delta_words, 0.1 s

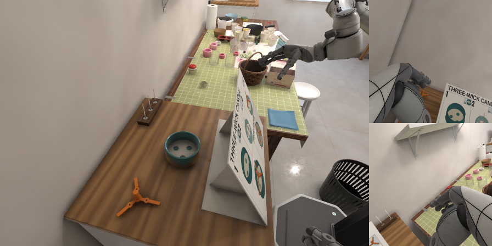R 332 361 681, -77 60 -21, -26 0 97, 104, tips 9 -10 133, 25 112 135, 7 113 135, -11 113 131. L 243 321 82, -15 44 89, 98 19 7, 104, tips 9 10 133, 25 -112 135, 6 -113 135, -11 -113 131. Base. Camera 599, -1 70 72, 100 1 0

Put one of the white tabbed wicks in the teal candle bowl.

R right 0 L right 0
